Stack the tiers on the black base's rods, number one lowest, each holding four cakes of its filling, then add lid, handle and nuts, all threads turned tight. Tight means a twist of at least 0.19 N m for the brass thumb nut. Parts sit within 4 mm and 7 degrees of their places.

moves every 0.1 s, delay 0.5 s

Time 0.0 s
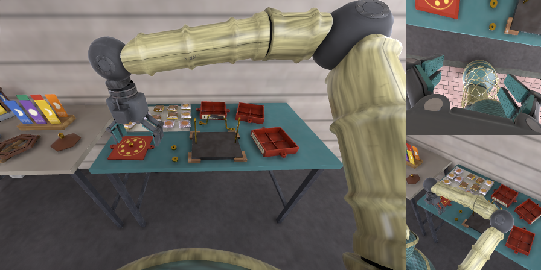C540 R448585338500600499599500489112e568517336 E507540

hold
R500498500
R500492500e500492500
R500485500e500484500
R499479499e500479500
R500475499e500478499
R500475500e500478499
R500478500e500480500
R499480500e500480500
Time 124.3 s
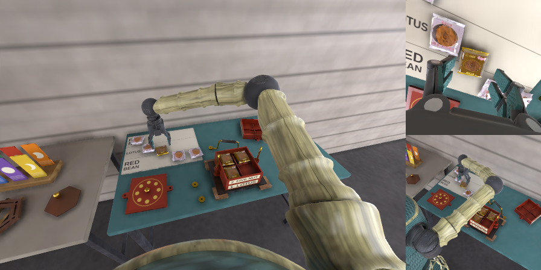C541 R436659403501600499595499532079e547565370 E490541

hold
hold
R501500500
hold
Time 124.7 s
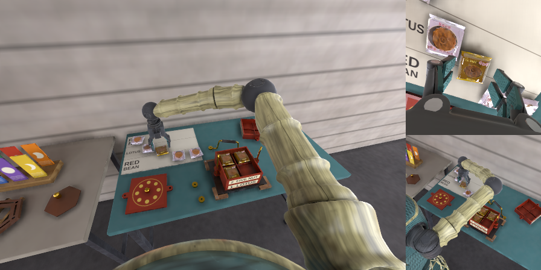C541 R436663404500600500595500532079e546568370 E490541

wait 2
R500507499500498500500
R500514498500495500500
R500518499
R500516500
R500509500
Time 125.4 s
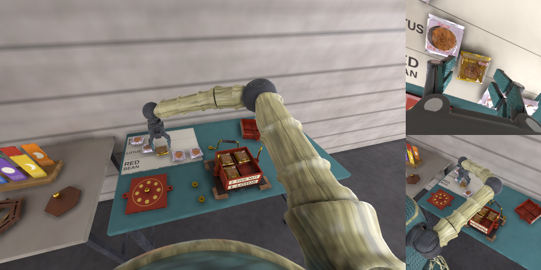C541 R436663404500600500595500532079e546568370 E490541

hold
hold
R500501499500500499472
hold
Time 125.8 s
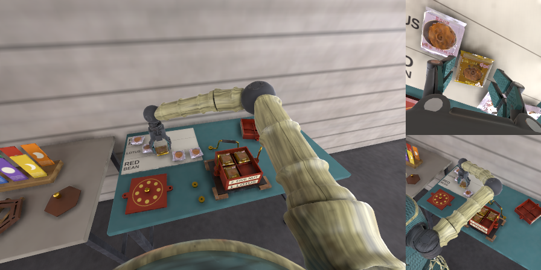C541 R436668403500600500593500536078e546571371 E490541

hold
hold
R500502500500500500495
hold
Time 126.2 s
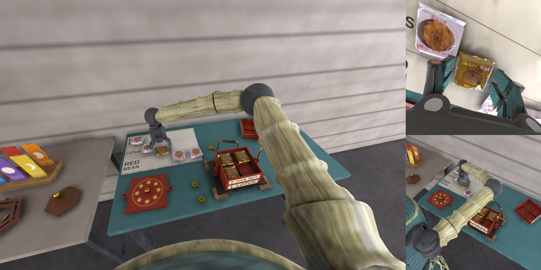C541 R436670404499600500593500536079e546572371 E490541

hold
hold
hold
hold
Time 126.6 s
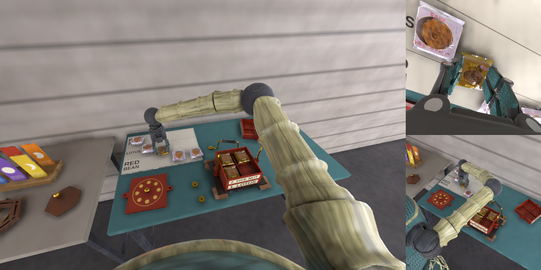C541 R436670404500600500593500536053e545572371 E490541

R499493500500500500496
R501484500500500500509
R511472500
R523464500500501500500
R537467499
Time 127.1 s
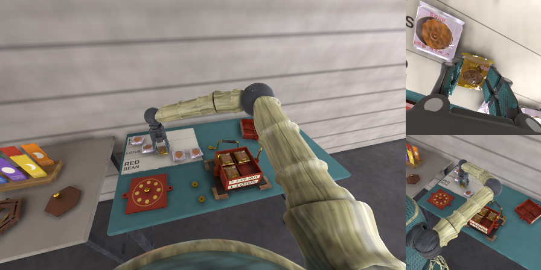C541 R436670404500600500593500536051e545572371 E490541

R547474498499502500500
R552479497
R553482495499502499500
R554484493
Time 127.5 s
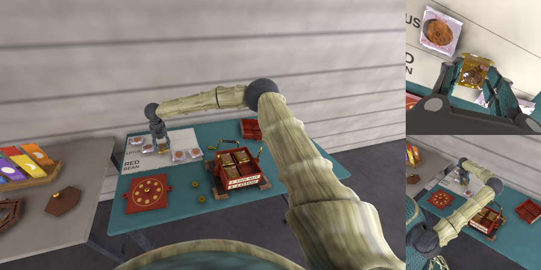C541 R440662404500600501593500536052e549568370 E490541

R554486491500502500500
R554488488500502500500
R553489485499502499500
R552490484499502499500e552496479
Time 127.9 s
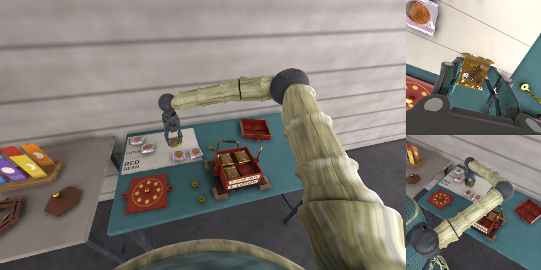C541 R460650403499600500594500534052e568559368 E490541

R552491481e551499477
R552492479499502500500
R551493476
R549494474499502499500
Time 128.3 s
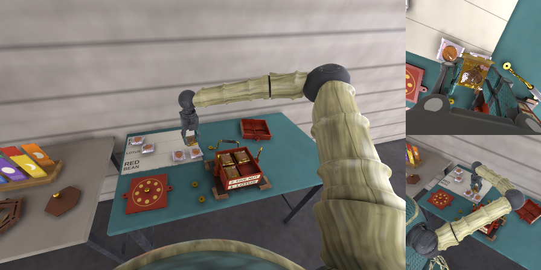C541 R483645399499600501595500531052e591554362 E490541

R548495472
R547496470500502499500
R547497468
R545499465499502500500e544512460
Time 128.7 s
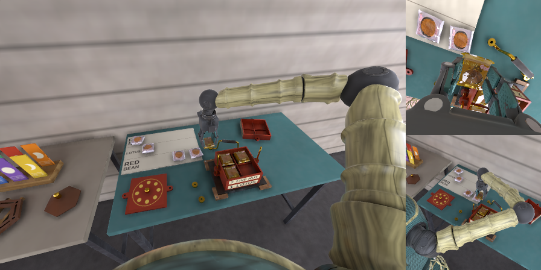C541 R506641390499600500596501528052e613553351 E490541

R543501464e543516458
R540504465499501499500e538516459
R535508467499501499500e532517462
R522512478
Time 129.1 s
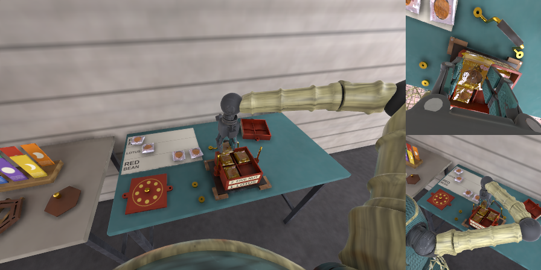C541 R527639378500600501597500526052e634553337 E490541

R510513490
R502508497
hold
R500500499
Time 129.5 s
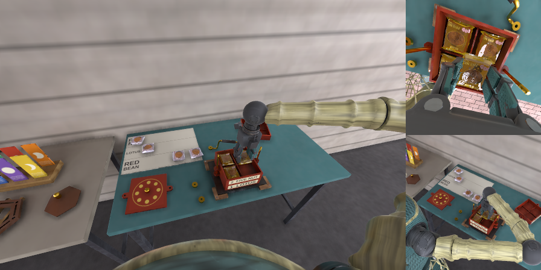C541 R545640363499600501597500524052e653559318 E490541

hold
hold
hold
R499499499
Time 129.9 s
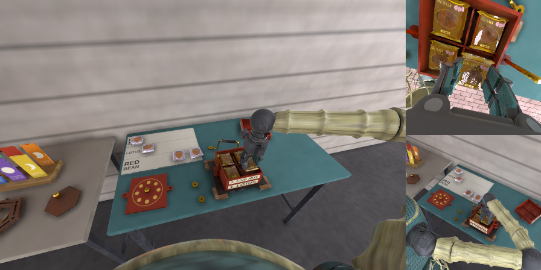C542 R550644359500600500597500524052e659563311 E490541

R498499499
R498500500
hold
hold
